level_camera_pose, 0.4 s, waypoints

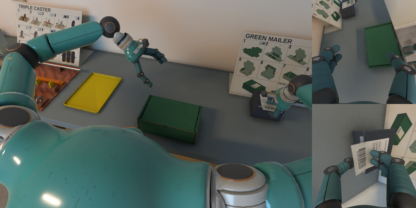R 501 608 639, 13 87 48, 22 -50 84, 28, tips 0 -23 145, 12 22 146, -12 22 147. L 10 475 695, 71 70 -10, -39 27 -88, 111, tips 0 65 146, 12 -64 146, -12 -63 147. Base. Camera 1551, 1 68 73, 100 -2 0
R625652410513587548522450584028t500500500i500500500m500500500 L502619424571570490461527412111t500500500i500500500m500500500 B500500500

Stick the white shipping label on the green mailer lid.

R625651409513587548523450584012t500508500i500492500m500492500
